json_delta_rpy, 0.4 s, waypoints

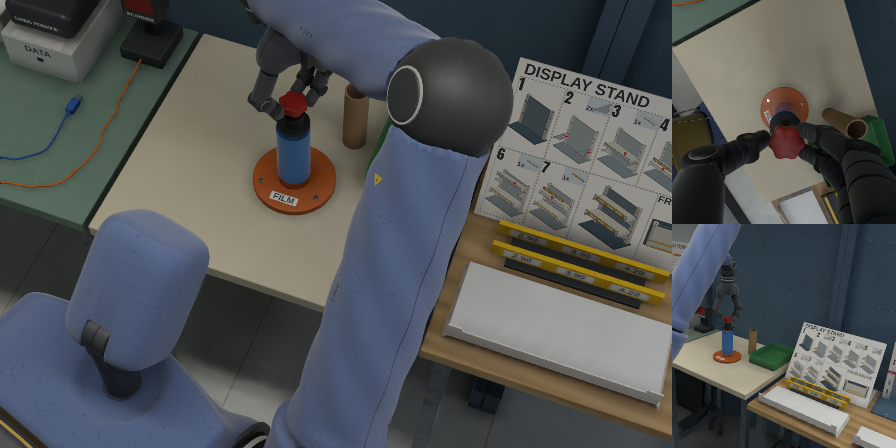R 606 205 224, 1 0 -100, 98 -18 1, 33, tips 0 -29 176, 15 26 177, -15 29 177. Camera -167 -453 1445, 44 31 -84, 62 -79 2

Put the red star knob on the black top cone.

{"arm": {"position": {"x": 3.2, "y": 2.4, "z": 0.0}, "rotation": {"roll": 0.0, "pitch": 0.0, "yaw": 0.2}, "grip": 0.12, "thumb": {"thumb_x": 0.0, "thumb_y": 12.8, "thumb_z": -3.5}, "index": {"index_x": 0.0, "index_y": -7.7, "index_z": -1.6}, "middle": {"middle_x": 0.0, "middle_y": -12.3, "middle_z": -3.4}}}
